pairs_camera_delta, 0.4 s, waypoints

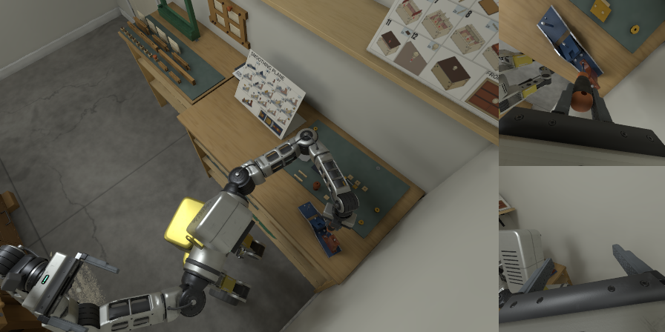R -321 280 601, 93 36 1, -31 82 -48, 110. L 329 235 1122, 2 54 84, 89 37 -26, 31. Base. Camera 1321, -7 -46 -88

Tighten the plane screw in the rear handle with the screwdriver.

R: position x=+0 y=-1 z=+1 rotation rx=+0.3 ry=-0.5 rz=+0.4 | L: position x=-2 y=+3 z=+5 grip=-31 | base forward=+0 left=+0 turn_left=+0.0
